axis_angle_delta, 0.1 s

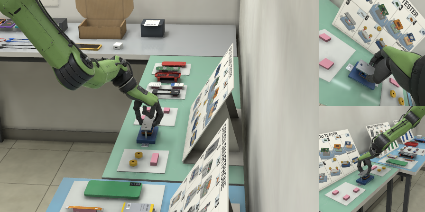R 333 -517 59, -3 -1 -100, 8 -100 1, 30, tips 15 24 124, 23 69 125, 6 69 125, -10 42 56. Base. Camera -1255 -899 869, 89 19 -42, 20 -98 -2

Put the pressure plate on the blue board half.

position: 0.0 0.2 -0.1; gripper: 1.5; thumb: 0.1 0.9 -0.1; index: -0.1 -0.4 -0.1; middle: 0.0 -0.4 -0.2; ring: 0.0 -0.1 0.1
